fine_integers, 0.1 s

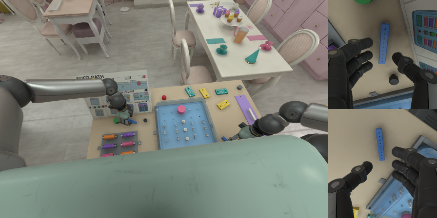R 229 -435 117, 0 2 -100, -54 84 1, 32, tips 0 -26 145, 23 24 146, 0 24 146, -23 24 147. L 456 181 56, 0 0 -100, 89 -46 0, 32, tips 0 26 145, 23 -24 147, 0 -24 146, -23 -24 147. Base. Camera 117 -10 782, 46 -6 -88, -12 -99 0
22889,-43457,11697,-8771,30133,239,3176,0,-2577,14451,2303,2398,14635,0,2369,14643,-2303,2419,14662,45571,18087,5565,-26849,-16246,30,3211,0,2573,14465,2303,-2395,14667,0,-2408,14635,-2303,-2394,14667,0,0,0

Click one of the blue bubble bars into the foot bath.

22938,-43437,11689,-8769,30138,239,3182,0,-2587,14442,2303,2429,14646,0,2358,14674,-2303,2380,14694,45772,18090,4007,-26849,-16243,38,3210,0,2580,14457,2303,-2334,14665,0,-2397,14640,-2303,-2334,14665,-9,-13,0
